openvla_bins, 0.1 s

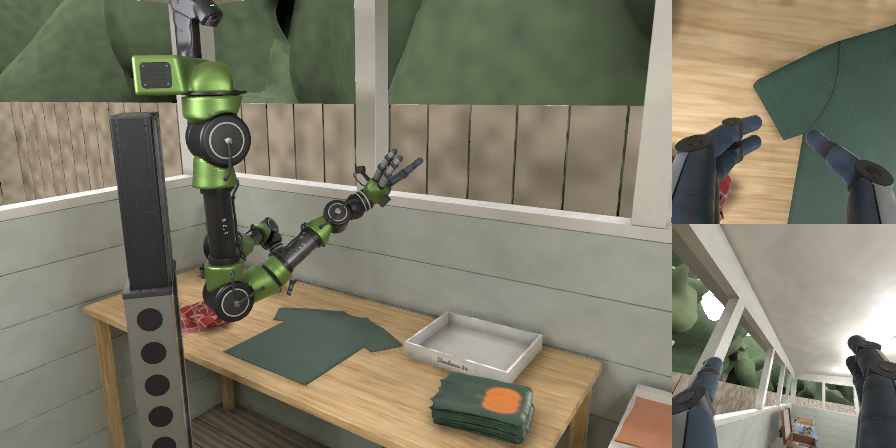R 182 -164 1430, 65 -65 -39, -51 1 -86, 126, tips 0 -75 146, 12 74 147, -12 74 147. L -202 249 2107, 2 97 25, 79 13 -59, 46, tips 0 32 145, 12 -31 146, -12 -31 146. Base. Camera 1659, -2 -97 -25

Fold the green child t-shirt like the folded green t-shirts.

141 155 127 132 128 156 255 128 128 128 128 128 128 128 128 128 128 128 128 128 128 128 93 128 128 128 128 128 128 128 128 128 128 128 128
